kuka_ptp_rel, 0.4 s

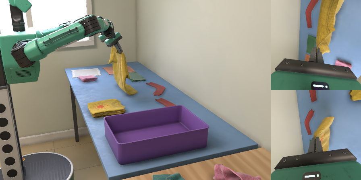R joints 114 17 -106 90 84 -72 154, 690 -15 322, 50 0 -87, -85 -19 -49, 3. L joints 95 39 -80 100 69 -88 -29, 688 176 322, 50 1 -87, -87 -1 -50, 3. Torso joints 637. Base. Camera 166 -1900 740, 30 89 -34, 95 -32 -2

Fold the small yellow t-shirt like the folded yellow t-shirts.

R: PTP_REL {A1 -1.07, A2 1.44, A3 -1.79, A4 8.35, A5 -2.81, A6 0.78, A7 6.39}
R: GRIP(1.9)
L: PTP_REL {A1 -1.99, A2 3.23, A3 -2.44, A4 8.37, A5 -1.08, A6 0.78, A7 5.77}
L: GRIP(5.8)
